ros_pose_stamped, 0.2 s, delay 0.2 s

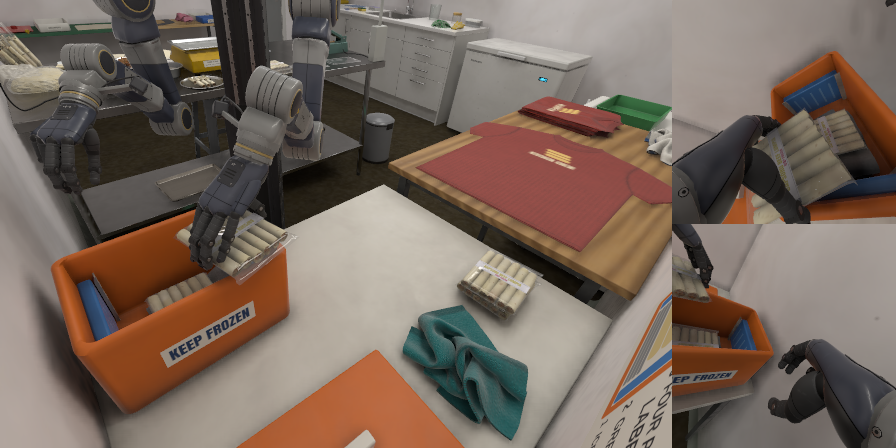R 438 -204 253, 30 0 -96, 96 -1 30, 46, tips 15 17 124, 24 77 125, 6 77 125, -10 40 66, -22 39 59. L 546 86 223, -1 1 -100, -81 59 2, 96, tips 15 22 118, 21 -115 120, 4 -114 122, -12 -116 116, -28 -102 104. Base. Camera 977 235 597, -78 5 -62, 2 100 5
right_pose: {position: {x: 0.4380, y: -0.2040, z: 0.2526}, orientation: {x: 0.702, y: 0.696, z: 0.106, w: 0.106}}
right_gripper: {position: 0.0456}
right_thumb: {thumb_x: 0.0152, thumb_y: 0.0165, thumb_z: 0.1243}
right_index: {index_x: 0.0238, index_y: 0.0772, index_z: 0.1253}
right_middle: {middle_x: 0.0064, middle_y: 0.0770, middle_z: 0.1252}
right_ring: {ring_x: -0.0100, ring_y: 0.0400, ring_z: 0.0661}
right_little: {little_x: -0.0217, little_y: 0.0395, little_z: 0.0590}
left_pose: {position: {x: 0.5464, y: 0.0857, z: 0.2235}, orientation: {x: 0.452, y: -0.892, z: -0.009, w: 0.003}}
left_gripper: {position: 0.0960}
left_thumb: {thumb_x: 0.0148, thumb_y: 0.0225, thumb_z: 0.1179}
left_index: {index_x: 0.0213, index_y: -0.1147, index_z: 0.1200}
left_middle: {middle_x: 0.0040, middle_y: -0.1138, middle_z: 0.1224}
left_ring: {ring_x: -0.0116, ring_y: -0.1157, ring_z: 0.1158}
left_little: {little_x: -0.0279, little_y: -0.1020, little_z: 0.1036}
base: {forward: 0.0000, left: 0.0000, turn_left: 0.000}

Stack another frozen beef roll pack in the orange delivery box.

right_pose: {position: {x: 0.4381, y: -0.2043, z: 0.2525}, orientation: {x: 0.702, y: 0.697, z: 0.106, w: 0.106}}
right_thumb: {thumb_x: 0.0151, thumb_y: 0.0162, thumb_z: 0.1245}
right_index: {index_x: 0.0236, index_y: 0.0774, index_z: 0.1251}
right_middle: {middle_x: 0.0065, middle_y: 0.0775, middle_z: 0.1254}
right_ring: {ring_x: -0.0100, ring_y: 0.0402, ring_z: 0.0656}
right_little: {little_x: -0.0213, little_y: 0.0397, little_z: 0.0583}
left_pose: {position: {x: 0.5568, y: 0.0030, z: 0.2156}, orientation: {x: 0.364, y: -0.931, z: -0.008, w: 0.002}}
left_thumb: {thumb_x: 0.0128, thumb_y: 0.0075, thumb_z: 0.1219}
left_index: {index_x: 0.0203, index_y: -0.1027, index_z: 0.1240}
left_middle: {middle_x: 0.0050, middle_y: -0.1048, middle_z: 0.1234}
left_ring: {ring_x: -0.0126, ring_y: -0.1157, ring_z: 0.1158}
left_little: {little_x: -0.0269, little_y: -0.1020, little_z: 0.1036}
